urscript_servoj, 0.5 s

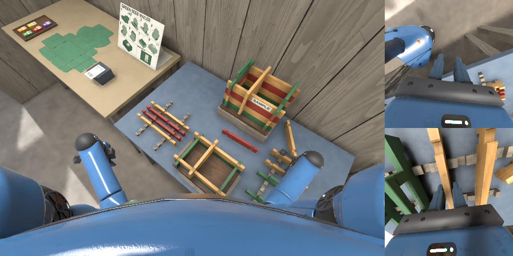R joints 49 -2 88 0 -86 81, 305 -471 40, 0 0 -100, 77 -63 0, 22. L joints 33 -7 107 0 -100 -109, 346 384 117, 0 0 -100, 97 23 0, 28. Torso joints 800. Base. Head 0 62. Camera 95 0 927, 47 0 -88, 0 -100 0
servoj([0.8478, -0.0345, 1.5418, -0.0019, -1.5039, 1.4106]) # right
rq_move(196) # right
servoj([0.5673, -0.1152, 1.8678, 0.0042, -1.7521, -1.9047]) # left
rq_move(180) # left
set_torso([0.800])
set_base([0.000, 0.000, 0.0000])
set_head([0.0011, 1.0822])

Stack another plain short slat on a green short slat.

servoj([0.8393, -0.0484, 1.6040, -0.0021, -1.5521, 1.4100]) # right
rq_move(255) # right
servoj([0.5687, -0.1152, 1.8675, 0.0047, -1.7519, -1.9060]) # left
